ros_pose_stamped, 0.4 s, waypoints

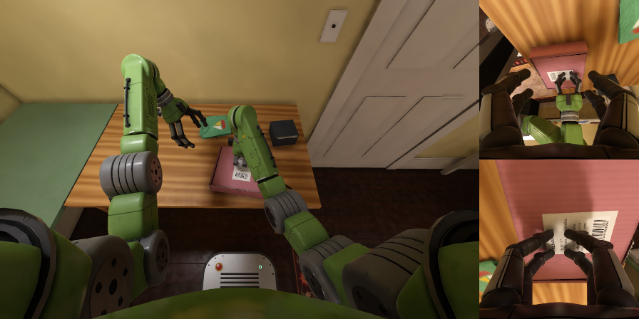R 527 -8 80, 1 0 -100, -99 17 -1, 15, tips 18 -15 147, 18 16 146, -18 16 147, -18 -16 147. L 546 168 227, -16 -44 -88, 94 -33 0, 90, tips 18 53 147, 18 -53 147, -18 -53 146, -18 53 147. Base. Head 0 57. Camera 103 1 744, 54 0 -84, 0 -100 0
right_pose: {position: {x: 0.5270, y: -0.0084, z: 0.0797}, orientation: {x: -0.646, y: 0.764, z: -0.003, w: 0.004}}
right_gripper: {position: 0.0152}
right_thumb: {thumb_x: 0.0184, thumb_y: -0.0152, thumb_z: 0.1466}
right_index: {index_x: 0.0184, index_y: 0.0160, index_z: 0.1465}
right_middle: {middle_x: -0.0184, middle_y: 0.0160, middle_z: 0.1465}
right_ring: {ring_x: -0.0184, ring_y: -0.0158, ring_z: 0.1466}
left_pose: {position: {x: 0.5465, y: 0.1679, z: 0.2274}, orientation: {x: 0.793, y: 0.560, z: -0.197, w: 0.140}}
left_gripper: {position: 0.0898}
left_thumb: {thumb_x: 0.0180, thumb_y: 0.0531, thumb_z: 0.1470}
left_index: {index_x: 0.0184, index_y: -0.0527, index_z: 0.1468}
left_middle: {middle_x: -0.0184, middle_y: -0.0528, middle_z: 0.1465}
left_ring: {ring_x: -0.0184, ring_y: 0.0529, ring_z: 0.1466}
base: {forward: 0.0000, left: 0.0000, turn_left: 0.000}
head: {pan: 0.000, tilt: 0.998}

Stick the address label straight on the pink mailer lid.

right_pose: {position: {x: 0.5265, y: -0.0083, z: 0.0800}, orientation: {x: -0.646, y: 0.763, z: -0.002, w: 0.002}}
right_gripper: {position: 0.0169}
right_thumb: {thumb_x: 0.0184, thumb_y: -0.0168, thumb_z: 0.1464}
right_index: {index_x: 0.0184, index_y: 0.0158, index_z: 0.1462}
right_middle: {middle_x: -0.0184, middle_y: 0.0158, middle_z: 0.1463}
right_ring: {ring_x: -0.0184, ring_y: -0.0169, ring_z: 0.1469}
left_pose: {position: {x: 0.5471, y: 0.1679, z: 0.2272}, orientation: {x: 0.793, y: 0.560, z: -0.198, w: 0.140}}
left_gripper: {position: 0.0903}
left_thumb: {thumb_x: 0.0180, thumb_y: 0.0533, thumb_z: 0.1470}
left_index: {index_x: 0.0184, index_y: -0.0535, index_z: 0.1469}
left_middle: {middle_x: -0.0184, middle_y: -0.0526, middle_z: 0.1467}
left_ring: {ring_x: -0.0184, ring_y: 0.0535, ring_z: 0.1469}
base: {forward: 0.0001, left: -0.0001, turn_left: 0.000}
head: {pan: 0.002, tilt: 0.998}
